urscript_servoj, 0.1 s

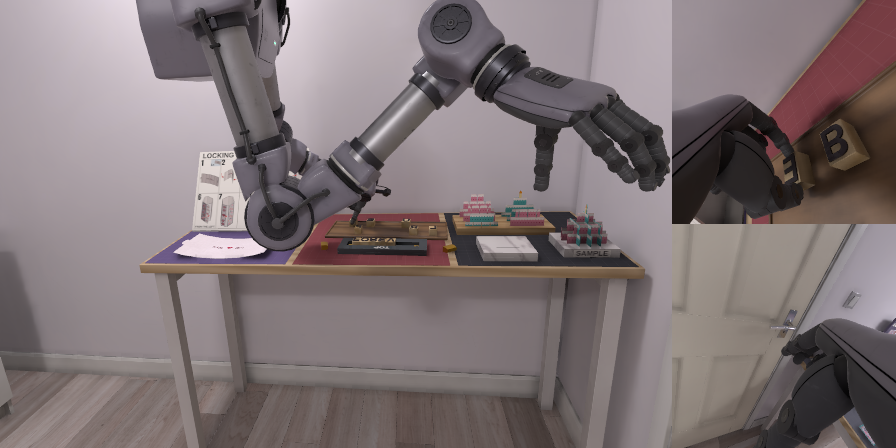R joints 5 0 128 -29 -88 43, 464 -353 354, 32 -3 -95, 60 -76 23, 96, tips 15 -12 123, 26 105 124, 5 106 125, -16 106 122, -40 102 103. L joints -9 30 67 -13 -75 88, 238 638 32, -33 10 -94, -3 -100 -9, 17, tips 14 -23 124, 22 -65 125, 5 -43 65, -12 -41 57, -27 -38 53. Torso joints 697. Base. Camera 178 -827 462, 0 96 -29, 100 -2 -6
servoj([0.0928, -0.0023, 2.2349, -0.5031, -1.5426, 0.7589]) # right
rq_move(0) # right
set_thumb([0.015, -0.012, 0.123]) # right
set_index([0.026, 0.105, 0.124]) # right
set_middle([0.005, 0.106, 0.125]) # right
set_ring([-0.016, 0.106, 0.122]) # right
set_little([-0.040, 0.102, 0.103]) # right
servoj([-0.1592, 0.5237, 1.1715, -0.2323, -1.3078, 1.5410]) # left
rq_move(211) # left
set_thumb([0.014, -0.023, 0.124]) # left
set_index([0.022, -0.065, 0.125]) # left
set_middle([0.005, -0.043, 0.065]) # left
set_ring([-0.012, -0.041, 0.057]) # left
set_little([-0.027, -0.038, 0.053]) # left
set_torso([0.697])
set_base([0.000, 0.000, 0.0000])

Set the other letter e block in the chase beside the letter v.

servoj([-0.1859, 0.5478, 1.2434, -0.2038, -1.3565, 1.5344]) # left
rq_move(250) # left
set_thumb([0.017, -0.040, 0.120]) # left
set_index([0.021, -0.050, 0.120]) # left
set_middle([0.005, -0.043, 0.063]) # left
set_ring([-0.011, -0.041, 0.057]) # left
set_little([-0.027, -0.039, 0.052]) # left
set_base([0.000, 0.000, 0.0002])
